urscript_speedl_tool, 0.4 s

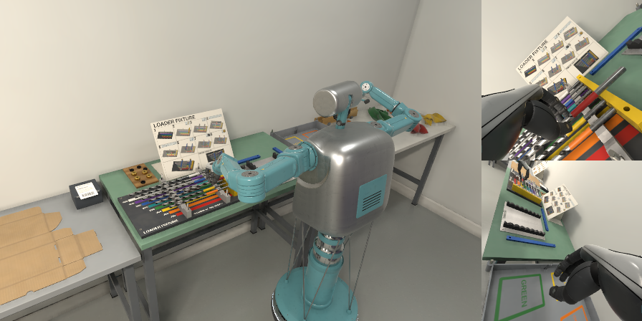R 609 743 1799, -1 100 0, -98 -1 17, 19, tips 15 30 125, 24 63 125, 7 64 126. L -87 871 1301, -10 98 16, 56 19 -81, 6, tips 15 -36 124, 23 -56 126, 6 -57 125. Base. Camera 970, 3 50 86, 100 -5 0

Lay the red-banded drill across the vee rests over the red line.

speedl(in_tool([0.000, 0.000, 0.000, 0.00, 0.00, 0.00]), a=5) # right
rq_move(205) # right
set_thumb([0.000, 0.000, 0.000]) # right
set_index([0.000, 0.000, 0.000]) # right
set_middle([0.000, 0.000, 0.000]) # right
speedl(in_tool([-0.142, 0.082, -0.006, 0.04, 0.00, -0.02]), a=5) # left
rq_move(255) # left
set_thumb([0.000, 0.000, 0.000]) # left
set_index([0.000, 0.000, 0.000]) # left
set_middle([0.000, 0.000, 0.000]) # left
set_base([0.000, 0.000, 0.000])
